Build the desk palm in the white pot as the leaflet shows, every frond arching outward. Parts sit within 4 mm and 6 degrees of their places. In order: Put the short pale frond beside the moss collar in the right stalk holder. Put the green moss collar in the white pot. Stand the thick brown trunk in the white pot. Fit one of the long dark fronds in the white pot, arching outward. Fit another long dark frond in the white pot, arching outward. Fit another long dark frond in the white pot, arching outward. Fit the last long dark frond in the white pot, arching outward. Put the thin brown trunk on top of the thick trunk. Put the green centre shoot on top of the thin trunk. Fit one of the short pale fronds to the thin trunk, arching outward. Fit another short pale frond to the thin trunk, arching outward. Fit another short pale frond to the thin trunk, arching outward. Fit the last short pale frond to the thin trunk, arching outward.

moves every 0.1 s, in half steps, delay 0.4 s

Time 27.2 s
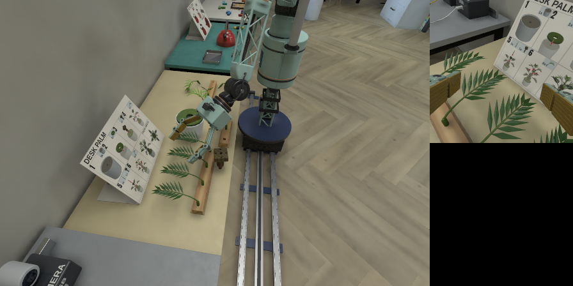C547 R464672397433557453442500582149e548525500

B499551499
B499545499
B500539500
B500532500
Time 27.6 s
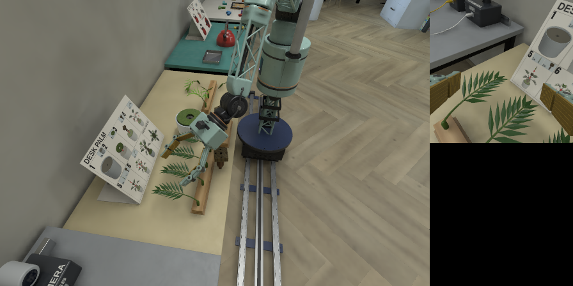C547 R460673372433558453443500582149e544525473

B499524500
B499516500
B500508500
hold
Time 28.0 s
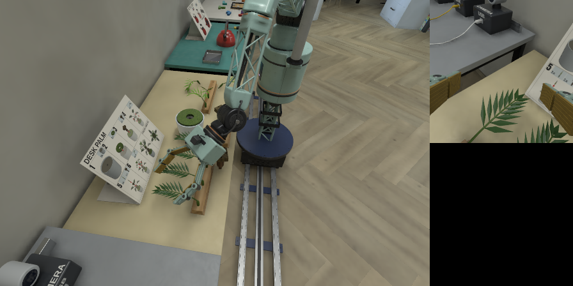C547 R457672354433558453443500582149e541525454

hold
hold
hold
hold
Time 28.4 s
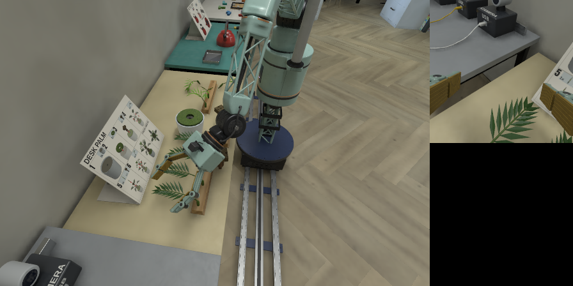C547 R456672348433558453443500582149e540525447

R515494514500500500460
R530488526500500500460
R547480541500500500460
R553482549500502500460
R566482561501506498460
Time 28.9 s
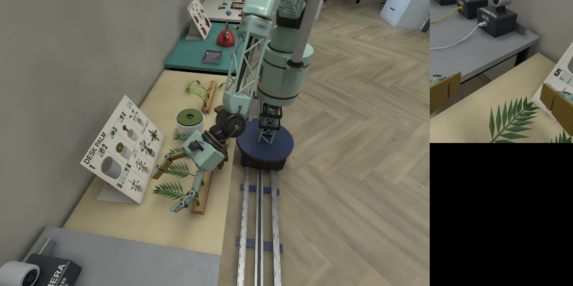C547 R456672349433557453443500582149e540525447

R576482571501512498460
R583486579504522498500
R583492582505530496500
R585500583506534495500
